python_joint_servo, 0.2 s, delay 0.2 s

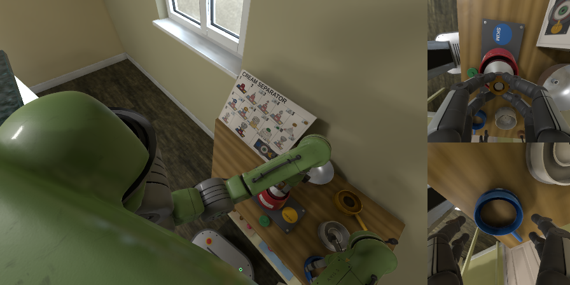R joints 15 -32 39 96 111 143 154, 298 -309 825, -18 -16 -97, 65 -76 0, 115, tips 18 -66 146, 18 65 147, -18 65 147, -18 -65 147. L joints -31 -8 62 60 62 -150 -93, 446 -25 940, 0 1 -100, 99 -12 0, 9, tips 19 12 145, 18 -12 145, -18 -12 145, -18 13 145. Torso joints 755. Base. Camera 88 42 1590, 45 34 -83, 61 -79 0
right.servo_j([0.265, -0.558, 0.678, 1.677, 1.941, 2.500, 2.688])
right.gripper.move(0.115)
right.move_thumb(0.018, -0.066, 0.146)
right.move_index(0.018, 0.065, 0.147)
right.move_middle(-0.018, 0.065, 0.147)
right.move_ring(-0.018, -0.065, 0.147)
left.servo_j([-0.547, -0.136, 1.075, 1.040, 1.082, -2.625, -1.627])
left.gripper.move(0.009)
left.move_thumb(0.019, 0.012, 0.145)
left.move_index(0.018, -0.012, 0.145)
left.move_middle(-0.018, -0.012, 0.145)
left.move_ring(-0.018, 0.013, 0.145)
torso.move(0.755)
base.move(0.000, 0.000, 0.000)

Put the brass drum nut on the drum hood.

right.servo_j([0.265, -0.554, 0.669, 1.677, 1.949, 2.490, 2.697])
right.move_thumb(0.018, -0.065, 0.146)
right.move_index(0.018, 0.066, 0.147)
right.move_middle(-0.018, 0.066, 0.147)
right.move_ring(-0.018, -0.066, 0.147)
left.servo_j([-0.546, -0.102, 0.992, 1.112, 1.127, -2.678, -2.521])
left.gripper.move(0.000)
left.move_thumb(0.018, 0.000, 0.139)
left.move_index(0.018, 0.008, 0.135)
left.move_middle(-0.018, 0.007, 0.135)
left.move_ring(-0.018, -0.007, 0.135)
torso.move(0.757)
